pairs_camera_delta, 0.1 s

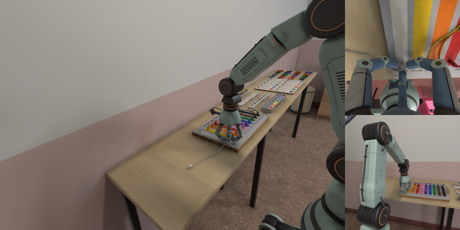R 257 110 797, 9 90 42, 97 -18 17, 19, tips 0 -18 132, 14 8 132, -15 9 132. Base. Camera 495, -9 -90 -42

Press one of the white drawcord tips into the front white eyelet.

position x=-1 y=-5 z=-3 grip=+7 thumb thumb_x=+0 thumb_y=-2 thumb_z=+0 index index_x=+4 index_y=+3 index_z=+0 middle middle_x=-4 middle_y=+2 middle_z=+1 | base forward=+0 left=+0 turn_left=+0.0
